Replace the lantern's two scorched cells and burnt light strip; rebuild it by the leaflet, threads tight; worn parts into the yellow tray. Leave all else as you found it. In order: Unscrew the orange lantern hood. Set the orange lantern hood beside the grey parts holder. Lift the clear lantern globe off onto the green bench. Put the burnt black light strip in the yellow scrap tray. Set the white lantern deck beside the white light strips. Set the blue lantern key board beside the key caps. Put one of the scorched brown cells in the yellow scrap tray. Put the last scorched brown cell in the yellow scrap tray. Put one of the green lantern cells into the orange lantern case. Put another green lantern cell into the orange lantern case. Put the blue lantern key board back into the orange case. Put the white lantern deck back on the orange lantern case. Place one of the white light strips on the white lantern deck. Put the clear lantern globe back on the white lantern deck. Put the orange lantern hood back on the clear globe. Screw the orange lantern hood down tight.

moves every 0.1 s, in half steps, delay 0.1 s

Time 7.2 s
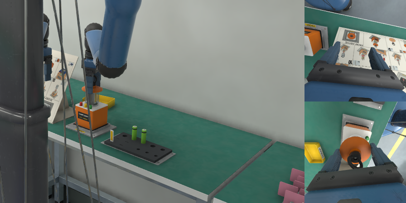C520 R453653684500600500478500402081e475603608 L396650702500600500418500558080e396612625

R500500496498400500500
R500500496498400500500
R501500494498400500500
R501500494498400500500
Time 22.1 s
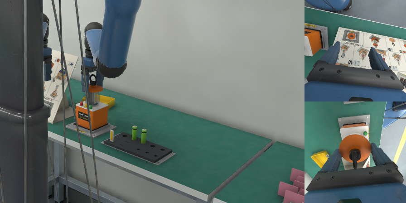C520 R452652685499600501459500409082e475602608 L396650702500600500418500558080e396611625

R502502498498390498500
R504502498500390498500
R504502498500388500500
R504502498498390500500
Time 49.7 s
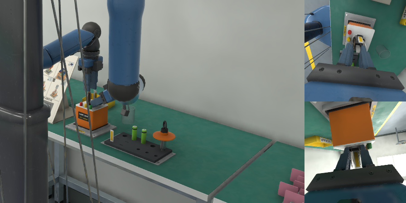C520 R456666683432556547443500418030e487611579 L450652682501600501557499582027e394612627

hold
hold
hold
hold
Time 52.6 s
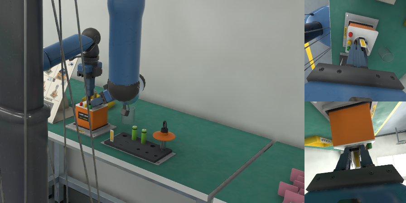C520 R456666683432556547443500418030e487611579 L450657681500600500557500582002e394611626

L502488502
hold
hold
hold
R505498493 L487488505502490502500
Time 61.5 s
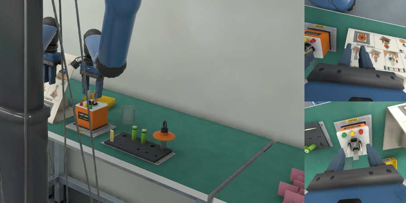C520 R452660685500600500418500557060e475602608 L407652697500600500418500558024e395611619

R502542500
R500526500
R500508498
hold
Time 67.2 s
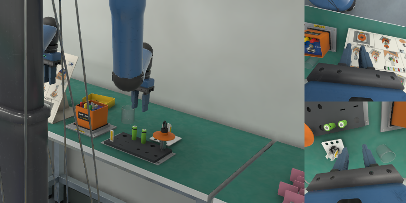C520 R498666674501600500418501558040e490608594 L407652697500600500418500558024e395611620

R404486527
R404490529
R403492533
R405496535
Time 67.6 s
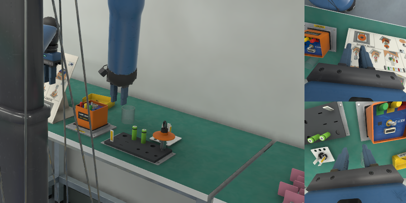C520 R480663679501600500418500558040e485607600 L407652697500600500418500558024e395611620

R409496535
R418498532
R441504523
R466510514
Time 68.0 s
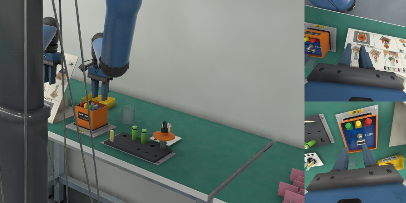C520 R458662688501600500418501558040e477602609 L407652697500600500418500558024e395611619

R485508506
hold
hold
hold
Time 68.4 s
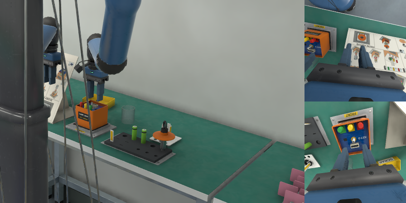C520 R455664689500600500418500558040e475601612 L407652697500600500418500558024e395611619

R500500500500498500500
hold
R500508500
R500522500
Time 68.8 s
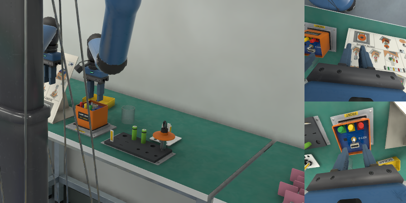C520 R455664689500600500418500557040e475601612 L407652697500600500418500558024e395611619

R500532498
R500536498
R500528500
R500512500
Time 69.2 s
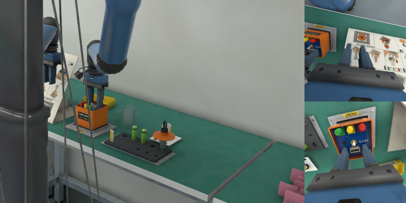C520 R455671689500600500418500557040e475600612 L407652697500600500418500558024e395611620

hold
R500500498500500500472
hold
hold
hold
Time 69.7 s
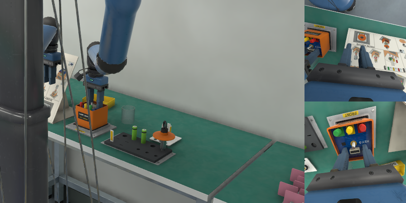C520 R455672689500600500418500557040e475600613 L407652697500600500418500558024e395611620

hold
hold
hold
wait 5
R500472498
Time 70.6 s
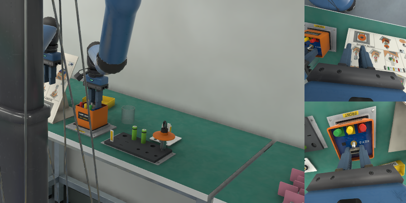C520 R455672689500600500418500557025e475600613 L407652697500600500418500558024e395611620

R502442498
R502430500
R506434499
R529458497
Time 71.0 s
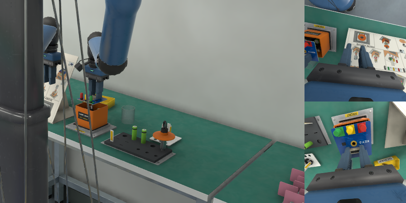C520 R455660689500600500418500557025e476601611 L407652697500600500418500558024e395611620

R555490497 L504500498
R581510494 L521504490
R600520492 L543508481
R606530491 L564514469
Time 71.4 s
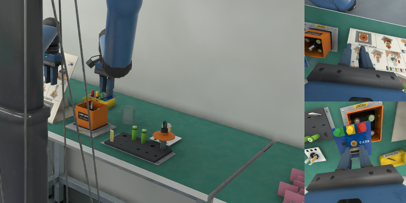C520 R466658688500600500418500557025e480602609 L408653696500600500418500558024e394611619

R602540490 L577516461
R592554491 L583518462
R584568490 L586520468
R577576493 L589522480
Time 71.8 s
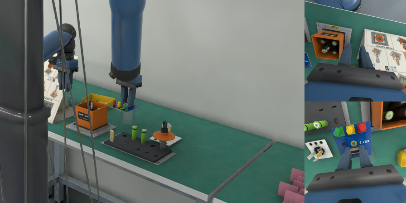C520 R491669685500600500418500557025e487604606 L427657687499600500418499558024e391611617

R569578496 L591522495
R551572498 L591524511
R529562497 L588522521
R512552497 L570518521
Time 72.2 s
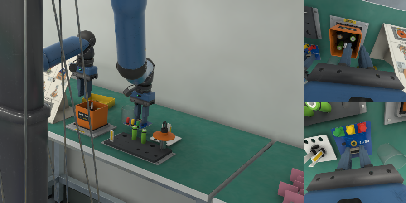C520 R504685684500600500418500557025e492603608 L446662687499600500418499558024e393611625

R504546498 L550512518
R500528500502502500500 L525506509
R498512500502502500515
R498502500500500500500 L500498500
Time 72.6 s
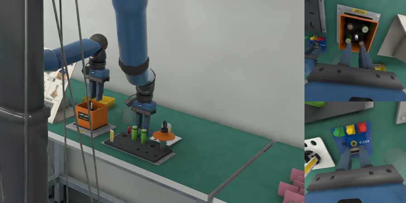C520 R505694684500600500418500558025e493601612 L456665690499600500418500558024e400611633

hold
hold
hold
hold
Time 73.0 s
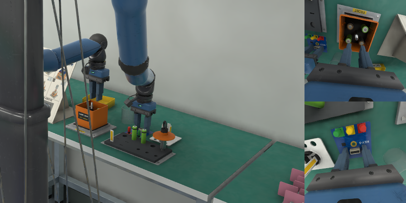C520 R505694684500600500418500557040e493600613 L456664690500600500418500558024e400611633

hold
hold
R500470500 L492502501500460500500
R500438500 L484504502500420500500
R499418494 L482504502500406500500
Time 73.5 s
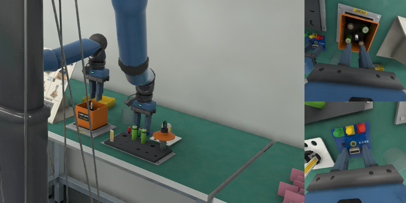C520 R505691684500600500418500557040e493601611 L455665690500600500412500547024e400611633

R496416481500500500484 L484506500500410500500
R487438454 L488520499500436500500
R479466427 L492536499500468500500
R473484406 L496548498500488500500
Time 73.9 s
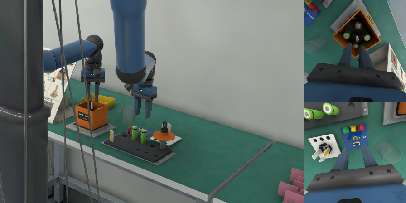C520 R504675680500600501418500557040e491606601 L452667691500600500401500487024e398611631

R470490398 L500550498502496500484
R473494408 L500532498
R480498429
R489500460
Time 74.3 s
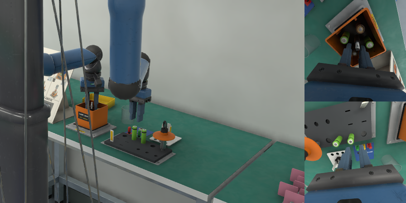C520 R498672659500600501418500557024e488611580 L451676690500600500402500481024e398612631

R495500487
hold
hold
hold
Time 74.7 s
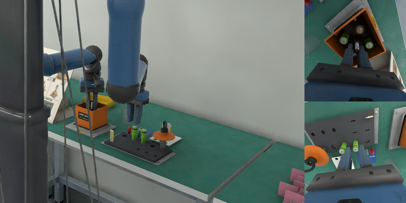C520 R496672654500600500418500557024e487611575 L451676690500600500402500482017e398612631

hold
L500472500
L500440500
L500414500
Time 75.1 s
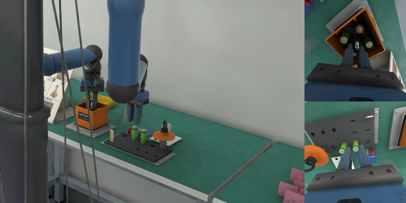C520 R496673654500600500418500557024e487611575 L451676690500600500402500482017e398612631

L502402502
L505414511
L507436523504498502500
L516470550509494505500
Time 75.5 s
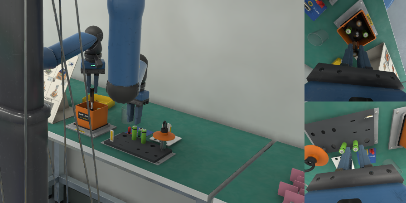C520 R496672654500600500418500557024e487611575 L452655691500600501402500482017e399611632

L525498576515490508500
L533516593519488510500
L534526601523488509500
L522534603525486509500
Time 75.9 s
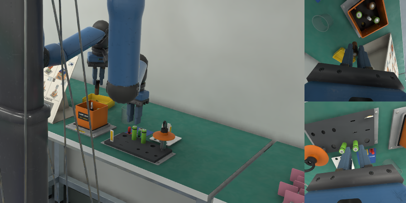C520 R496672654500600500418500557024e487611575 L456652703495600509403498476017e408610642

L506540601525486509500
L484544597525488507500
L463546592526488505500
L453548591526488505500
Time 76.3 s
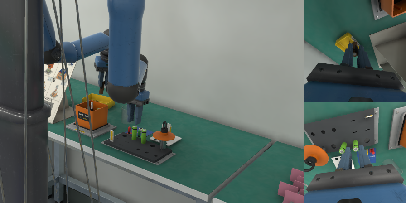C520 R496673654500600500418500557024e487611575 L458662728485595527407496465017e415607651

L453546589525488507500
L461538574522490505500
L471528557518492504500
L484516530
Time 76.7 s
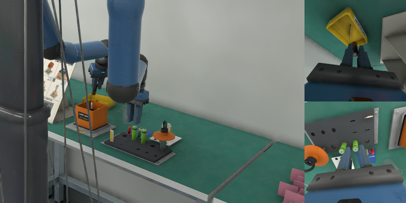C520 R496672654500600500418500557024e487611575 L449671747479589541410499456017e417604658

hold
L498498500
hold
hold
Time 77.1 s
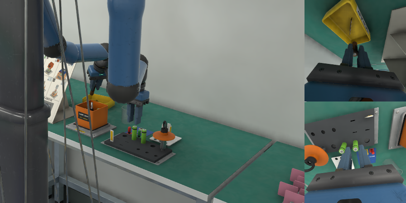C520 R496673655500600500418500557024e487611575 L447673751477587544411499454017e417603660

hold
L500518500
L500536500
L500542500
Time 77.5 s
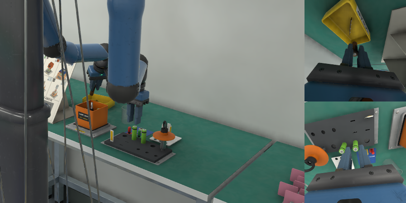C520 R496673654500600500418500557024e487611575 L447675751477587544411499454017e418603661

L502538498500500500510
L502522498500500500507
hold
hold
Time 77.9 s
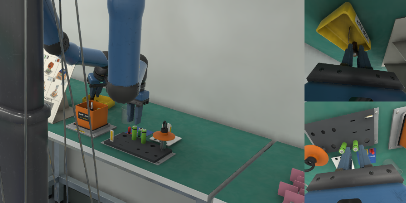C520 R496673654500600500418500557024e487611575 L447682751476587544411499454017e420601664

hold
L498500500
hold
hold
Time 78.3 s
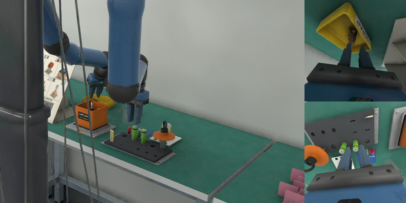C520 R496673654500600500418500557024e487611575 L447682751477587544411499454024e420601664

hold
L503470494
L508442485
L518436464494504497500
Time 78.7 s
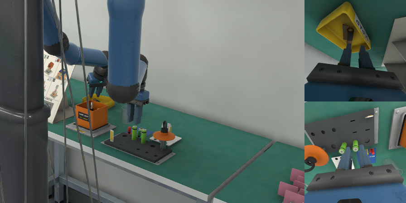C520 R496673655500600500418500557024e487611575 L447680751477587544411499454024e419602662

L529440441488506497500
L540444422482508496500
L545452409478510495500
L542460398476512495500
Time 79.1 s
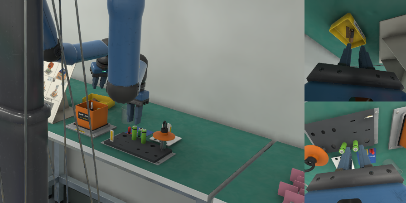C520 R496672654500600500418500557024e487611575 L453667739481590538409498458024e416606654

L533470393475514493500
L513488389475514493500
L496506385475512493500
L484514381475512491500
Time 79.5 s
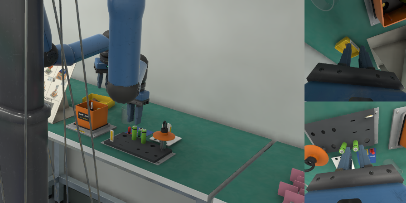C520 R496673654500600500418500557024e487611575 L460660716488596524405496468024e411609645

L478514383477512491500
L477510386479512491500
L480506395479512491500
L485512422485510494500
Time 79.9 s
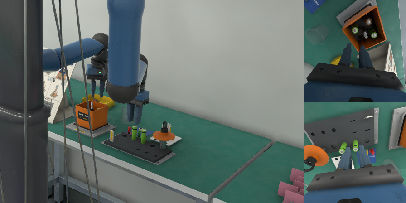C520 R496672654500600500418500557024e487611575 L455663691496600508403498477024e400611632

L492518453491506495500
L497512477494502497500
L499504494
hold
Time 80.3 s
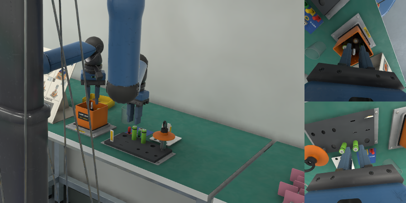C520 R496672654500600500418500557024e487611575 L453665679500600501402500482024e393612626

hold
L500522500
L500544498
L500550498
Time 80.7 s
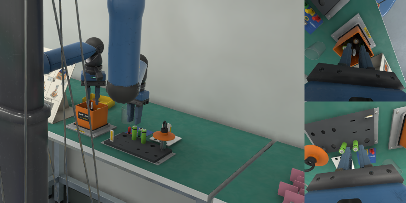C520 R496673654500600500418500557024e487611575 L453667679500600500402500482024e394612626

L500544500
L500528500
hold
L500500500
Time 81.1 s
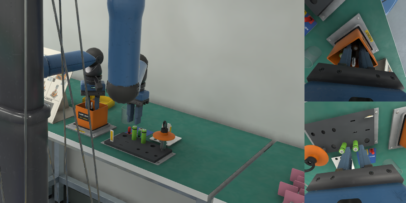C520 R496673654500600500418500557024e487611575 L453676679500600500402500482024e394612626

L500498500500500500483
hold
hold
hold
hold
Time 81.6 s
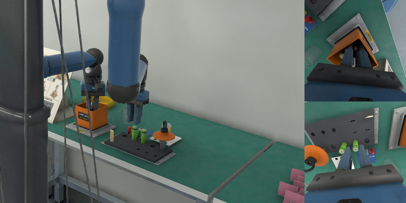C520 R496673654500600500418500557024e487611575 L453676679500600500402500482018e394612626

hold
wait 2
L500472500
L500440500
L500416500
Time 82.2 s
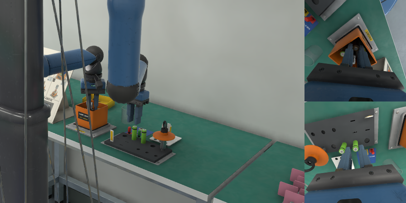C520 R496673654500600500418500557024e487611575 L453674679500600500402500482017e394612626

L500404500
L503414510500498500500
L505436523504496502500
L510466550507494505500
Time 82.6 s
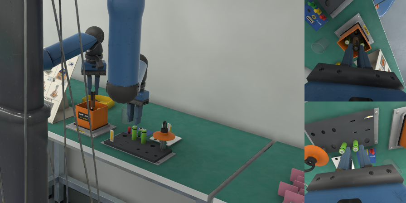C520 R496672654500600500418500557024e487611575 L454654681500600501402500481017e395612627

L515492576513492508500
L519508597517490508500
L520514605519490508500
L519520607521490509500
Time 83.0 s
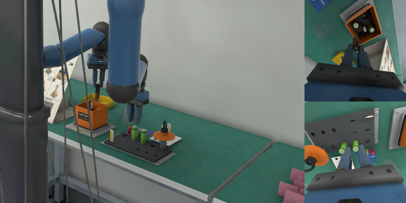C520 R496673654500600500418500557024e487611575 L457652698494599510403497475017e403611636

L519524607521488507500
L514528604521488507500
L508534604521490507500
L500538603522490505500
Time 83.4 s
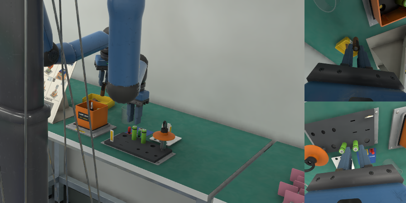C520 R496672654500600500418500557024e487611575 L460657718488597522406496467017e413608647

L492538604522490505500
L490540603524490505500
L488538599522490505500
L490532581518492504500
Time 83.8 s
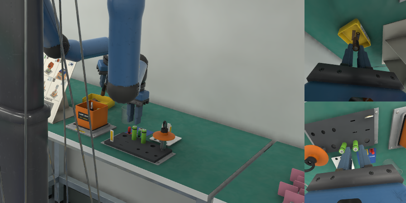C520 R496673654500600500418500557024e487611575 L459666741481591536409497459017e420603658

L493524562514494502500
L496514532510498501500
L499504508504500500500
hold
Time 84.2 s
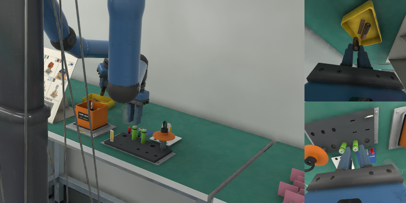C520 R496673655500600500418500557024e487611575 L458671755477587544411500455017e425597668

L500498498
R500502500 L500502500
R500514500 L498518500
R500528500 L496534498
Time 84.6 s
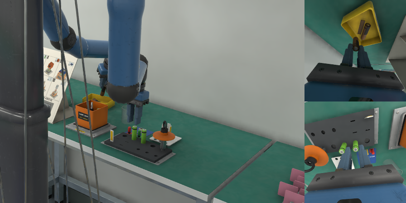C520 R496673654500600500418500557024e487611575 L458672755477587545411500455017e425597668

R500534498 L497540494
R502530498 L497536494
R500518498 L498520496
R500506500
